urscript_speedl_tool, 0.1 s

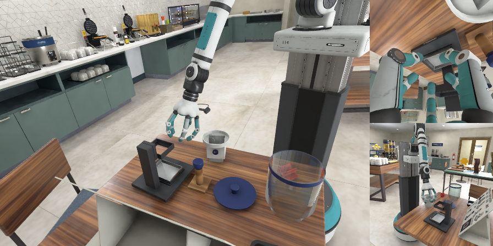R -65 455 730, -36 91 -22, -39 -35 -85, 60, tips 0 -39 147, 36 -12 147, 22 31 146, -22 31 147, -36 -12 147. Base. Camera 1347, -5 48 87, 100 10 0

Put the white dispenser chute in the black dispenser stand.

speedl(in_tool([0.059, 0.011, -0.154, 0.22, -0.33, -0.43]), a=5)
rq_move(124)
set_thumb([0.000, -0.034, 0.000])
set_index([0.030, -0.012, 0.003])
set_middle([0.020, 0.029, 0.000])
set_ring([-0.020, 0.030, 0.000])
set_little([-0.032, -0.011, 0.003])
set_base([0.000, 0.000, 0.00])
